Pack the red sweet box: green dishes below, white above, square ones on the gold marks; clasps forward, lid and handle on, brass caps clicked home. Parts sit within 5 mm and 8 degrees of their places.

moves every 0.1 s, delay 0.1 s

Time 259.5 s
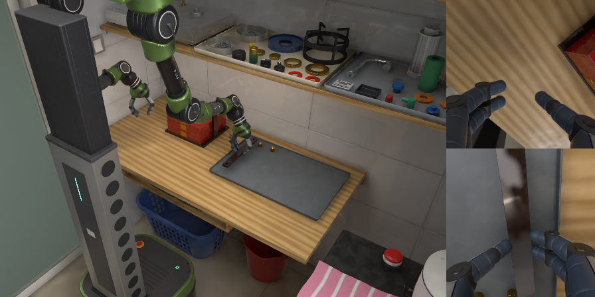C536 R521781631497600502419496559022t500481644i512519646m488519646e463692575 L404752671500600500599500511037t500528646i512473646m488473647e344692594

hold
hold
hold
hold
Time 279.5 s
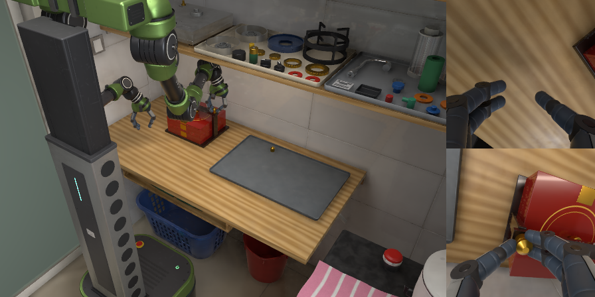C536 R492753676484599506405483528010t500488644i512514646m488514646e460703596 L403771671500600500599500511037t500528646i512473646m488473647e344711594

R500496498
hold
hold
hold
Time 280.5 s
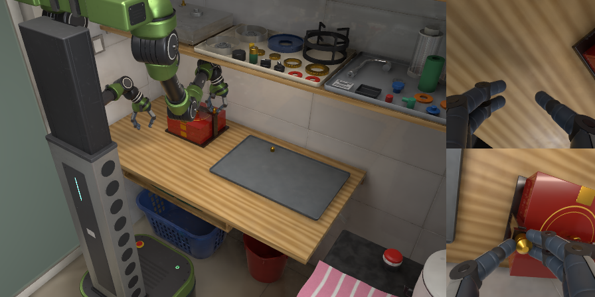C536 R492752676484599505405483528014t500486645i512516646m488517647e459703595 L403771671500600500599500511037t500528646i512473646m488473647e344711593

Rt500490500i500509500m500508499
Ri500507500m500508499
Ri500505500m500505499
Rm500501500
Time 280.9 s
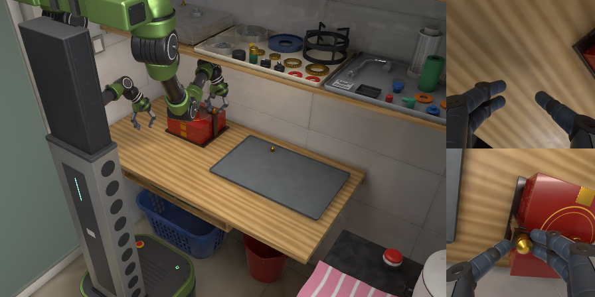C536 R492752676484599505405483528029t500478645i512523646m488523646e460703595 L403771671500600500599500511037t500528646i512473646m488473647e344711594

hold
hold
R500500499 L500498499
Re500495500 L500494499e500495500
Re500489500 L500489499e500489500
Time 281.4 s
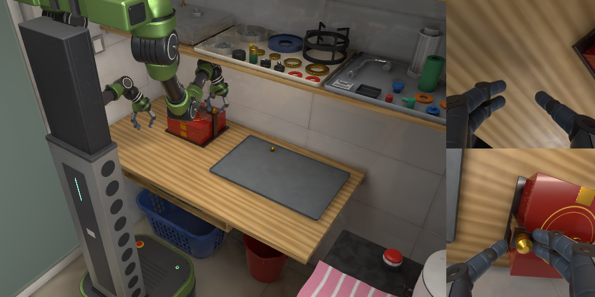C536 R492752676484599505405483528033t500475645i512524646m488524646e460703595 L404771671500600500599500511037t500528646i512473646m488473647e344711594

Re500484499 L500484499e500483500
Re500480499 L500481499e500480500
Re500479499 L500479499e500479500
Re500480500 L499480499e500480500
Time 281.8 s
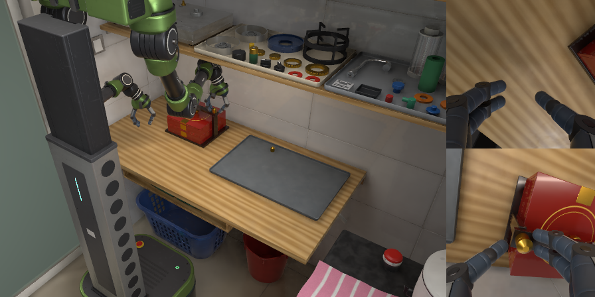C536 R492752676484599505405483528033t500475645i512524646m488524646e460699595 L404766671500600500599500511037t500528646i512473646m488473647e344707594

R500499499 L499484499e500484500
L500490499
L500495499
hold
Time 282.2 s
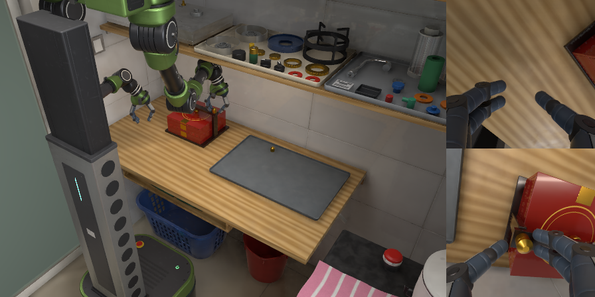C536 R492752676484599505405483528033t500475645i512524646m488524646e459694595 L403761671500600500599500511037t500528646i512473646m488473647e344701593

hold
hold
R499485499
R498476497501500500500
R495488486502498500500
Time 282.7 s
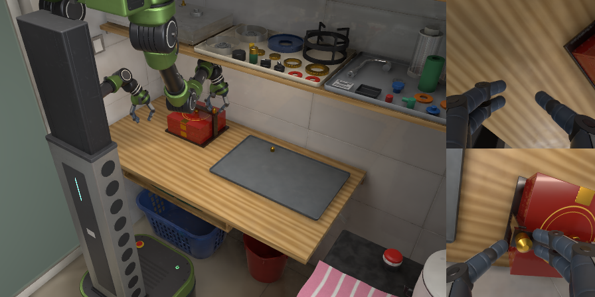C536 R492750676484599505406483528033t500475645i512524646m488524646e459694595 L404761671500600500599500511037t500528646i512473646m488473647e344701594

R493512472502495500500
R502537461502492499500
R517549456503491499500
R539547457503490498500
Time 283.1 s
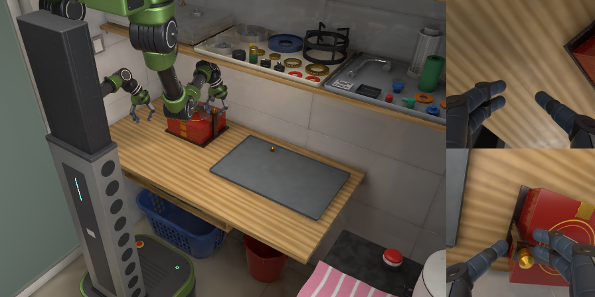C536 R491752670484598506404483524033t500475645i512524646m488524646e457697588 L403761671500600500599500511037t500528646i512473646m488473647e344701594

R557536460504489498500
R572521467504488498500
R579510472504488498500
R584501476504488498500
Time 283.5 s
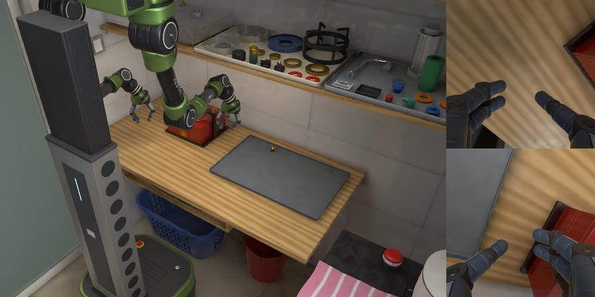C536 R508765656484598508402483510033t500475645i512524646m488524646e459701577 L404761671500600500599500511037t500528646i512473646m488473647e344701594

R585497478504488498500
R585496479505488498500
R583497480504489498500
R577498482504490499500
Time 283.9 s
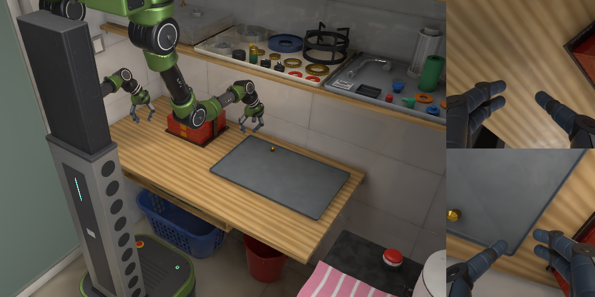C536 R535765649484598510401484496033t500475645i512524646m488524646e468699578 L404761671500600500599500511037t500528646i512473646m488473647e344701594

R568500486503492499500
R556502490502494499500
R543504493
R527503496501498499500
